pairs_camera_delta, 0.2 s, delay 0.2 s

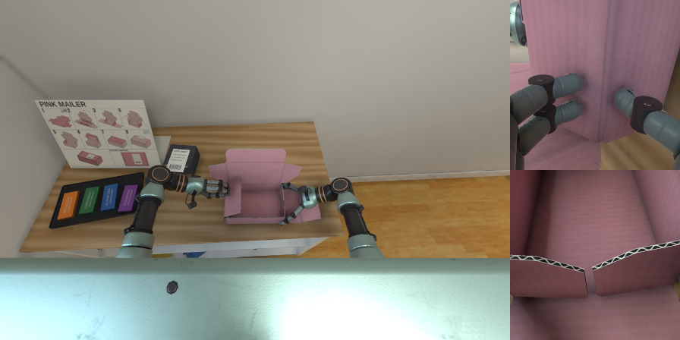R 104 130 776, -86 25 44, 1 -86 50, 126, tips 0 -84 141, 12 76 145, -12 74 146. L -114 87 731, 85 25 47, -53 44 73, 24, tips 0 24 142, 12 -17 143, -12 -17 143. Base. Head 0 60. Camera 770, 0 -50 -86

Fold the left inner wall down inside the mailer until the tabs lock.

R: position x=-2 y=+2 z=+3 rotation rx=-1.0 ry=+0.0 rz=+0.0 thumb thumb_x=+0 thumb_y=+23 thumb_z=+9 index index_x=+0 index_y=-11 index_z=+4 middle middle_x=+0 middle_y=-31 middle_z=+7 | L: position x=+8 y=+3 z=+6 rotation rx=-0.3 ry=-10.1 rz=+5.9 grip=+1 thumb thumb_x=+0 thumb_y=+2 thumb_z=+2 index index_x=+0 index_y=-1 index_z=+2 middle middle_x=+0 middle_y=+0 middle_z=+2 | base forward=+0 left=+0 turn_left=+0.0
